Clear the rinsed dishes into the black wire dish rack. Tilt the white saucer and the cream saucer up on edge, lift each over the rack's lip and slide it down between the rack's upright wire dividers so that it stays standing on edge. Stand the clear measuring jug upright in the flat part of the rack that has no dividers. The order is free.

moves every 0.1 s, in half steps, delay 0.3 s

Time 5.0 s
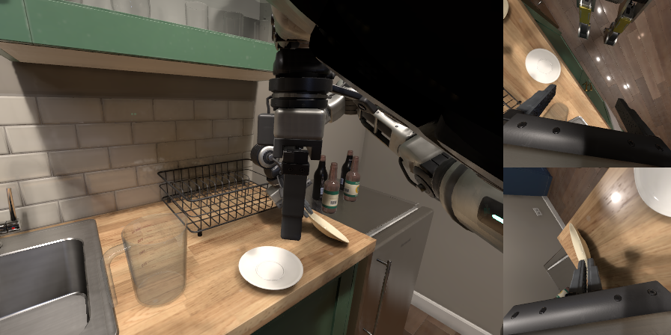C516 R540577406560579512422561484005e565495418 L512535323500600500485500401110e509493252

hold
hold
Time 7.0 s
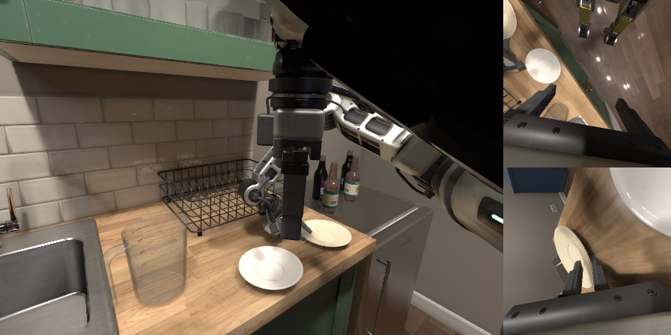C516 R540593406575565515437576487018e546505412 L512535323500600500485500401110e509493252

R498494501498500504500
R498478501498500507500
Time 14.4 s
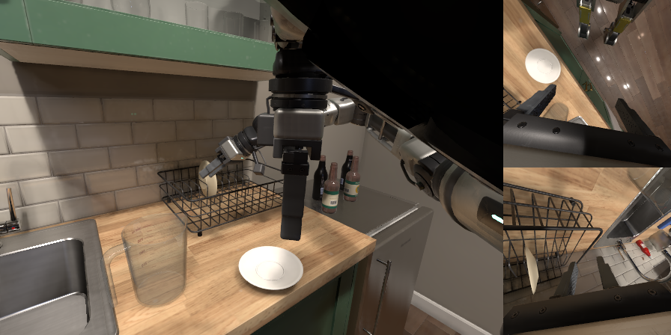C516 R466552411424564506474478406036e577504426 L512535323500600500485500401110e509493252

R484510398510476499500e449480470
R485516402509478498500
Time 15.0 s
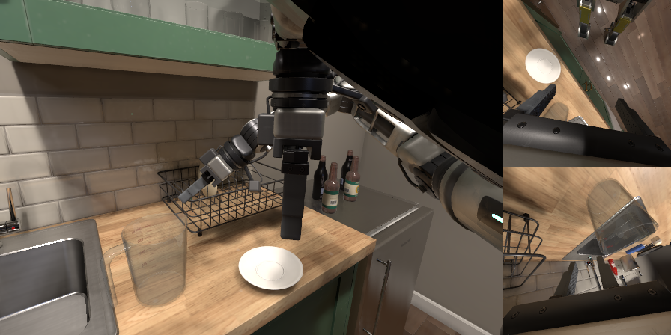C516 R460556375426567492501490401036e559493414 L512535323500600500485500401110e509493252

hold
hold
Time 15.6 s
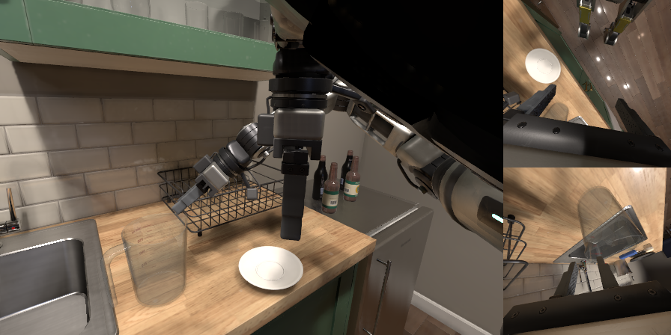C516 R459558371426566491504491400036e556493412 L512535323500600500485500401110e509493252

R466528494
R476520497
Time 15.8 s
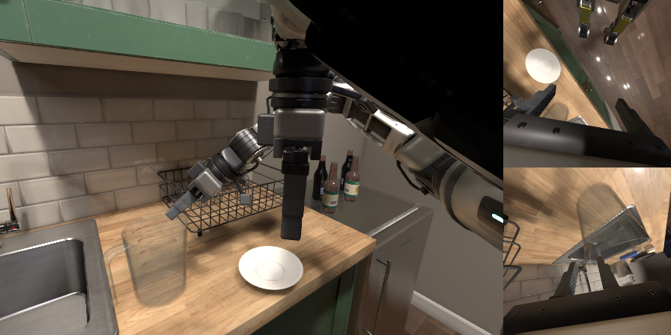C516 R455561371426567491504491400036e552494411 L512535323500600500485500401110e509493252

R487510498
R496504501
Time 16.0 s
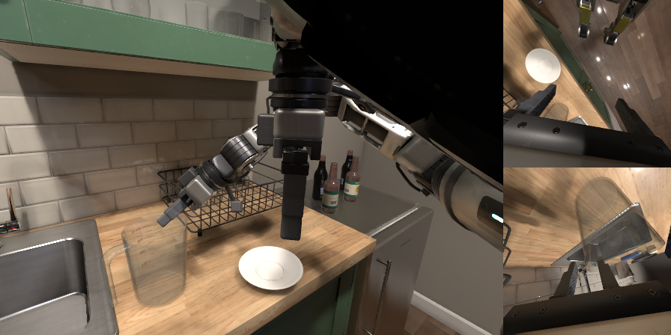C516 R450565370426567491504491400036e548496408 L512535323500600500485500401110e509493252

hold
hold
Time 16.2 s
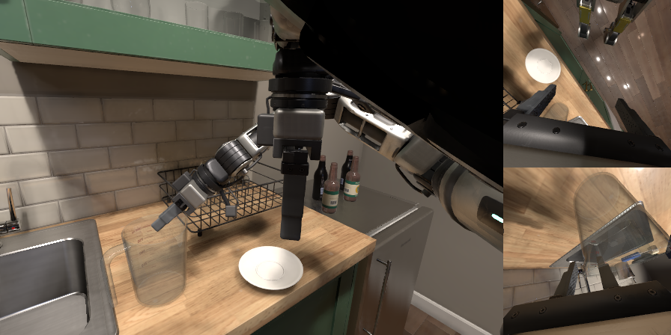C516 R448567370426567491504491400036e545498407 L512535323500600500485500401110e509493252

R500500500500500500464
hold
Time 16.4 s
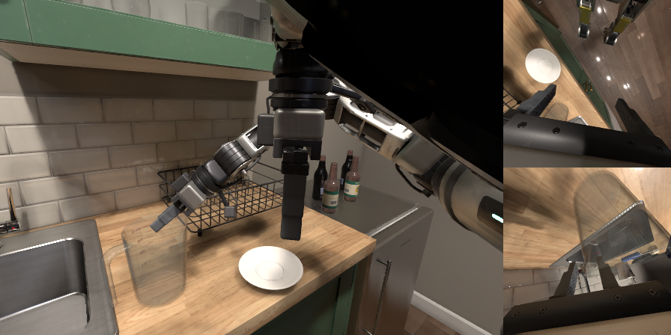C516 R448567370426567491505491401036e544498407 L512535323500600500485500401110e509493252

hold
hold
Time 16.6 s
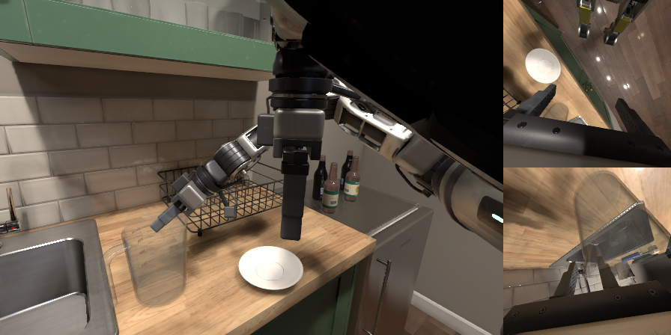C516 R448567370426567491504491401033e544498407 L512535323500600500485500401110e509493252

R500496500
R500484500
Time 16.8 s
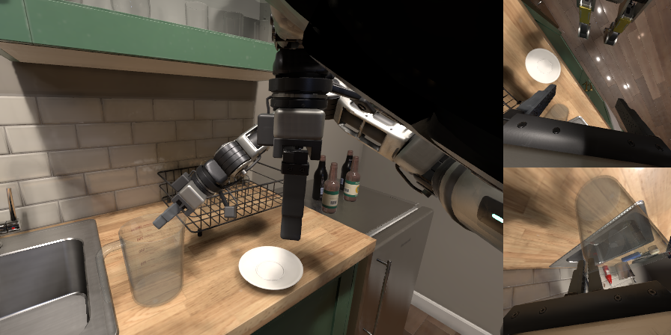C516 R448567370426567491504491400006e544498407 L512535323500600500485500401110e509493252

R500468500e511486501
R502454499e515490506
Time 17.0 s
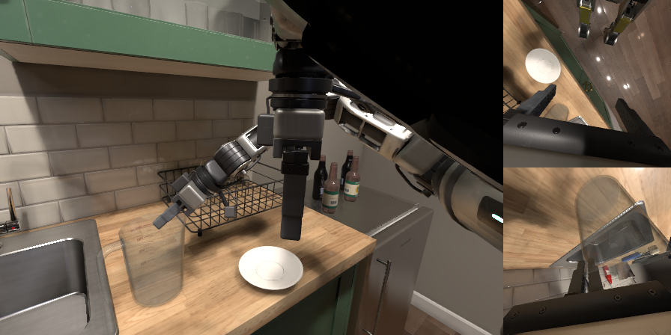C516 R448567370426567491504491400006e544498407 L512535323500600500485500401110e509493252

R502450499e516494510
R500466500e509498508
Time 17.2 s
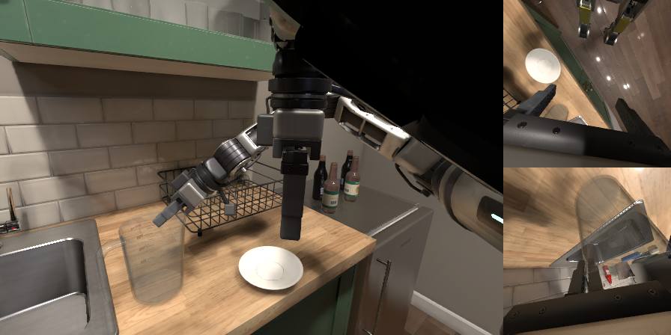C516 R448564370426567491505491400006e545496407 L512535323500600500485500401110e509493252

hold
hold
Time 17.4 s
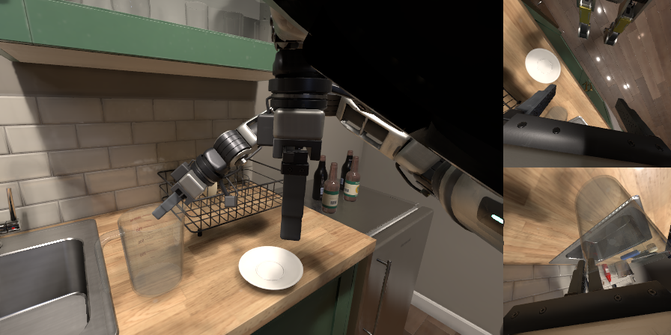C516 R448560370426567491505491400006e546496407 L512535323500600500485500401110e509493252

hold
R514482520498504501500
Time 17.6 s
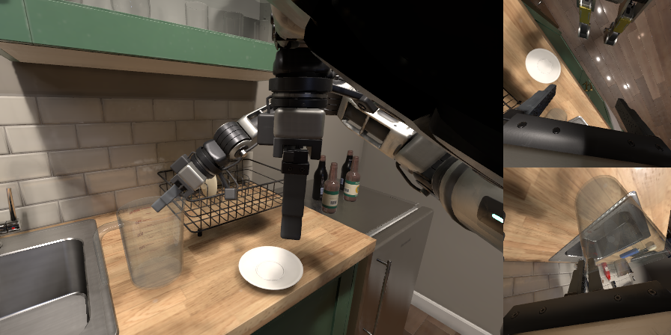C516 R448557370426567491505491400006e548495408 L512535323500600500485500401110e509493252

R528464539498510501500
R540452553497514500500
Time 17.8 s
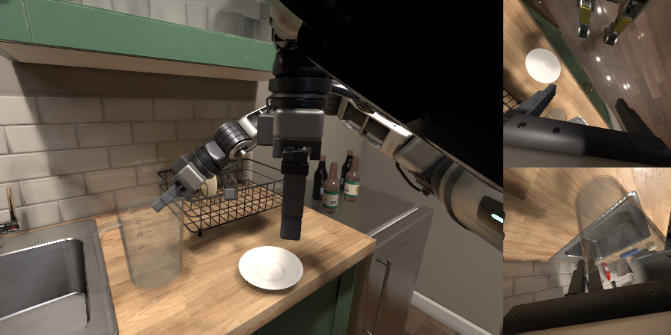C516 R448557370426567491504491400006e548495408 L512535323500600500485500401110e509493252

R543446560499516498500
R547442568500516500500
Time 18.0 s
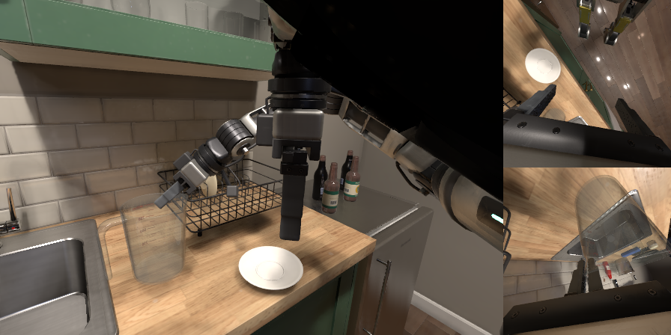C516 R450555373425566492502491400006e549495409 L512535323500600500485500401110e509493252

R551438572500518500500e572504536
R553440578497520500500
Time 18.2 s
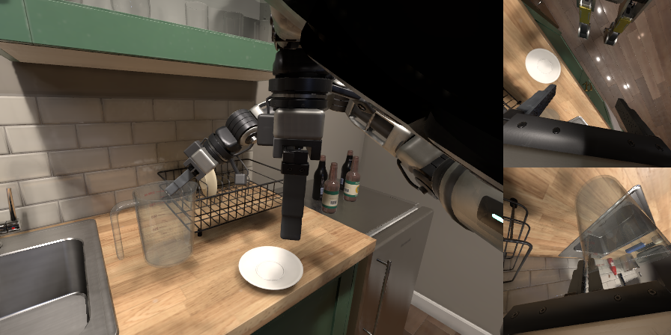C516 R454549379425566496497490401006e555493412 L512535323500600500485500401110e509493252

R551442582498522501500
R548450588500522500500
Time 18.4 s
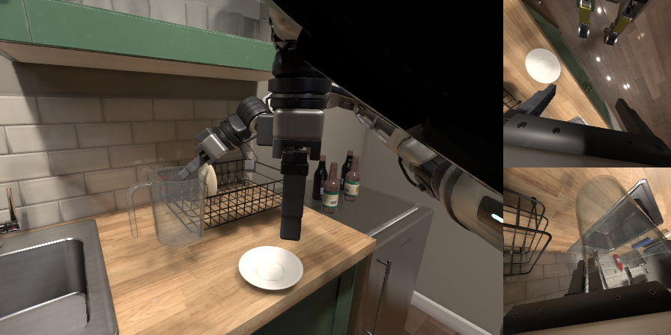C516 R460543387425566501490491401006e563492415 L512535323500600500485500401110e509493252

R546460595500522500500
R541472604500524500500
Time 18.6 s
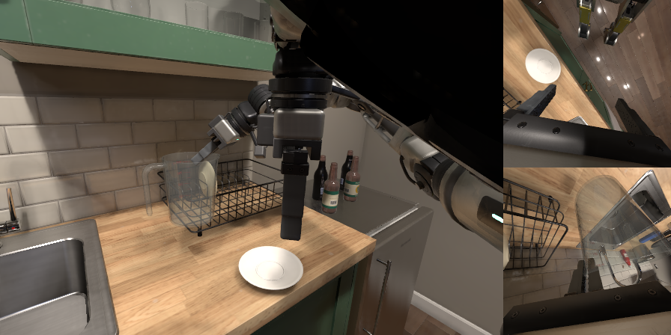C516 R467534398425566508481490402006e575494421 L512535323500600500485500401110e509493252

R538482607500524500500
R534488608503522500500e532544520
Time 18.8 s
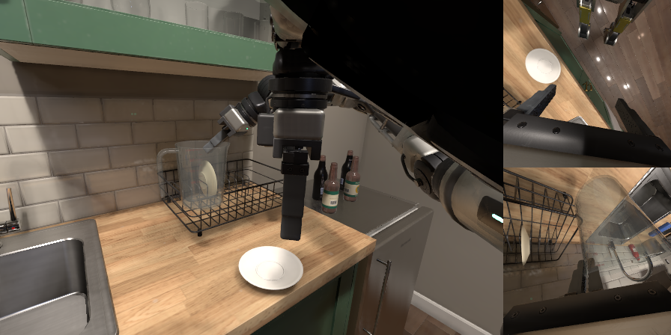C516 R471531405426566512475490404006e578495422 L512535323500600500485500401110e509493252

R533494611503520500500
R533502611501520502500
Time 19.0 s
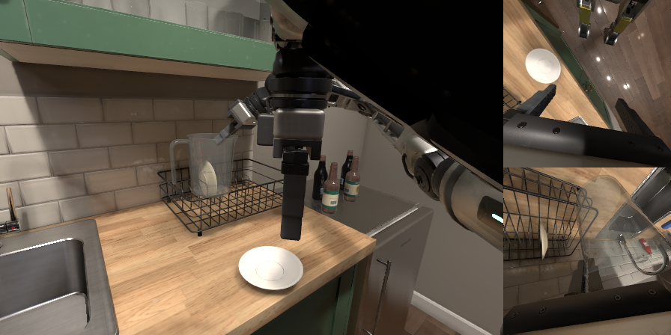C516 R476528416428566519467490406006e584499424 L512535323500600500485500401110e509493252

R535510607501520504500
R537524600501516502500
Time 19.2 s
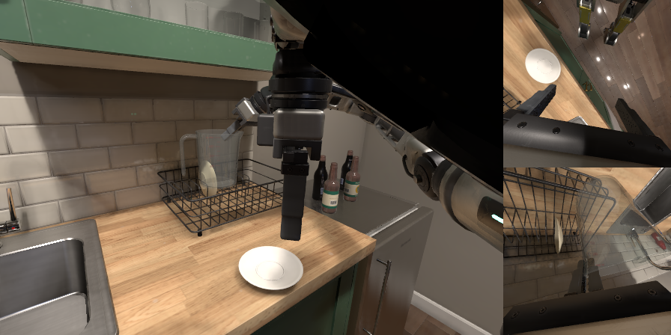C516 R480527428429566525459491409006e588503427 L512535323500600500485500401110e509493252

R538540591500512500500
R533564569499510498500
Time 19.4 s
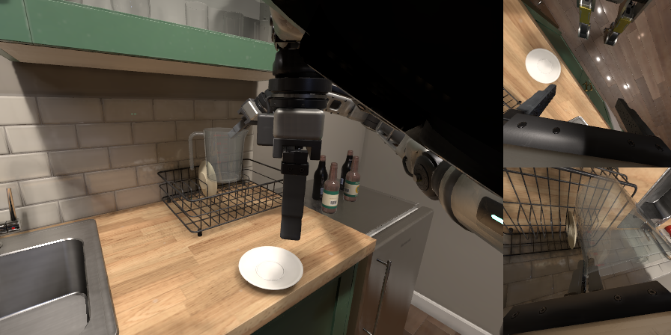C516 R484528440431566530453491412006e591508428 L512535323500600500485500401110e509493252

R526582546497506497500
R515584521
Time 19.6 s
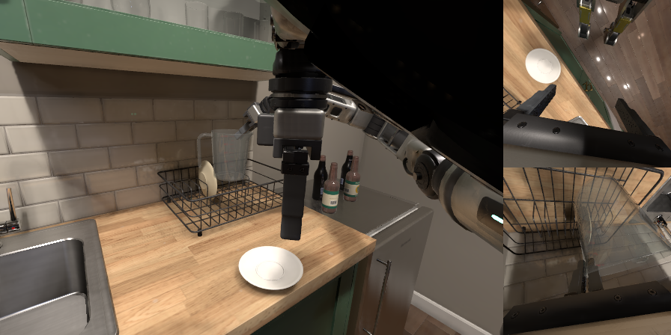C516 R488531451432565534448491415006e593515430 L512535323500600500485500401110e509493252

R505578506
R500566500
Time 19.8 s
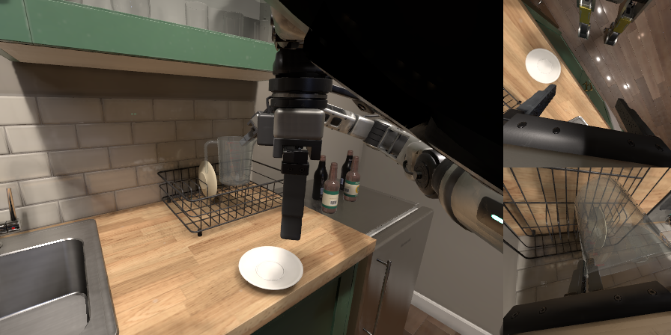C516 R491539458434566536445491417006e596523431 L512535323500600500485500401110e509493252

R500556497e506522498
R500542497e506514498
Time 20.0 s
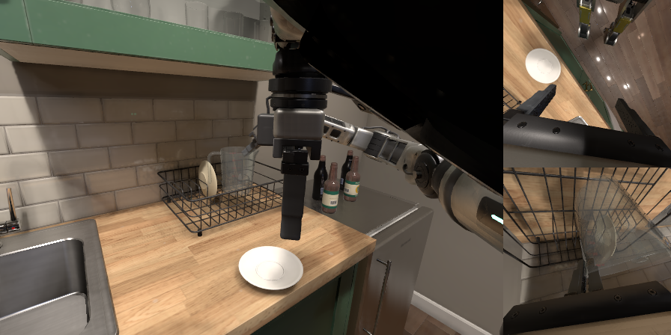C516 R493549460435567536445491417006e597532431 L512535323500600500485500401110e509493252

R502528499
R500512500
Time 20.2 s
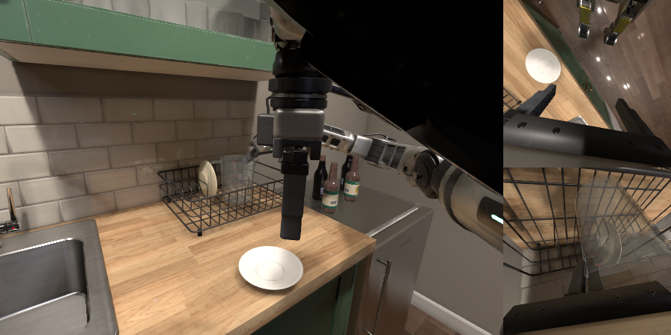C516 R493557460435567536445491417006e598537431 L512535323500600500485500401110e509493252

hold
hold
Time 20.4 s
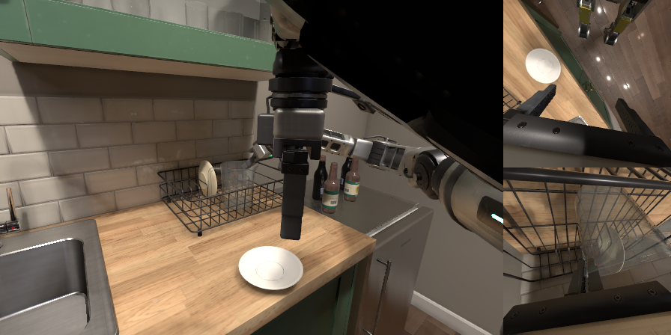C516 R493561460435567536445491417006e599539430 L512535323500600500485500401110e509493252

R499500498500500500516
hold
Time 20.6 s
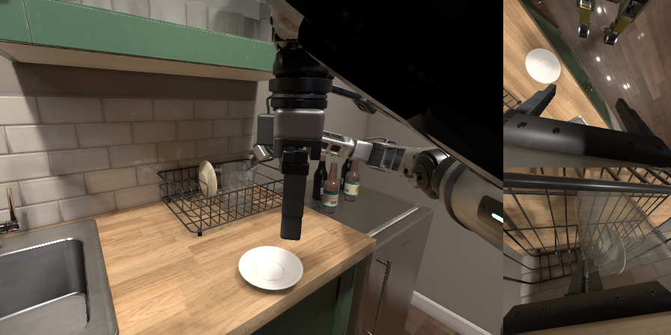C516 R493561460435567536445491417006e599539430 L512535323500600500485500401110e509493252

R500500500
hold
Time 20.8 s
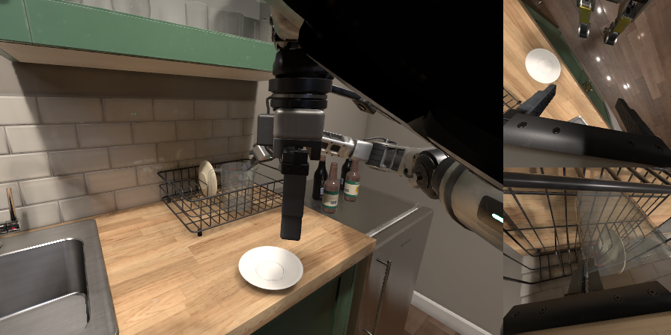C516 R493561460435567536445491417012e599539430 L512535323500600500485500401110e509493252

R503498500
R514486491
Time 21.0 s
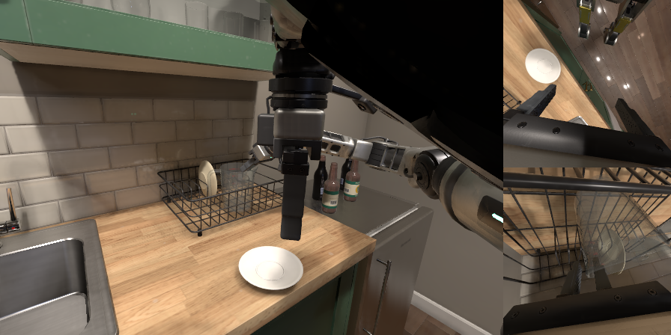C516 R493561460435567536445491417022e599539430 L512535323500600500485500401110e509493252

R525472484
R543458474494500500500
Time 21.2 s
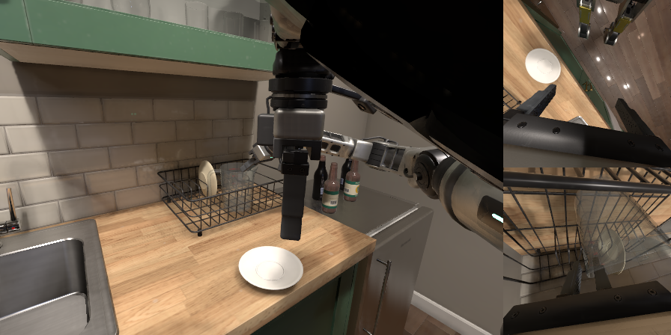C516 R493561460435567536445491417022e599539430 L512535323500600500485500401110e509493252

R554452465489500499500
R552464453477500501500
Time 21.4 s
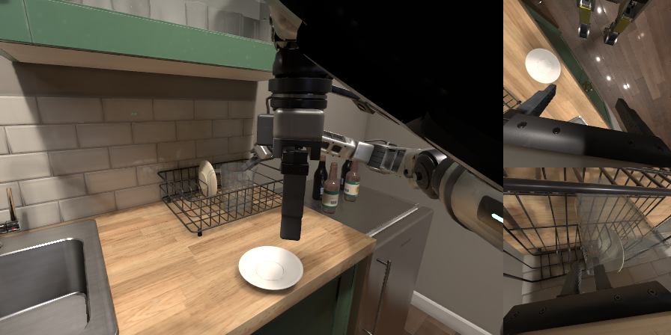C516 R495559458435567536445491417022e599541430 L512535323500600500485500401110e509493252

R542482441469500500500
R533504433465498498500
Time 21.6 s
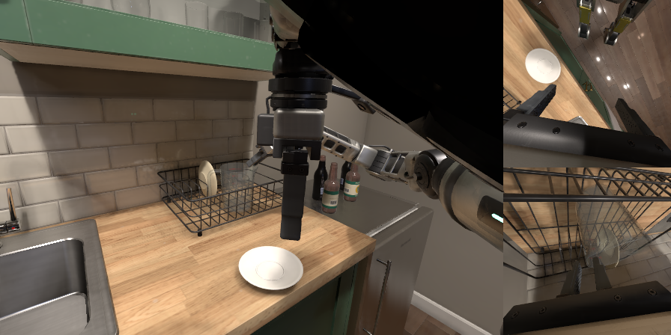C516 R500554455435568534445488417022e600546429 L512535323500600500485500401110e509493252

R526524426462496498500
R522540421462494498500
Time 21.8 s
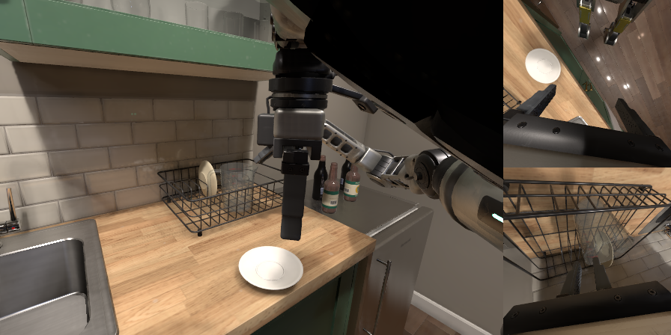C516 R506550448434571525445478419022e602552427 L512535323500600500485500401110e509493252

R521548422463494497500
R522554421463492497500
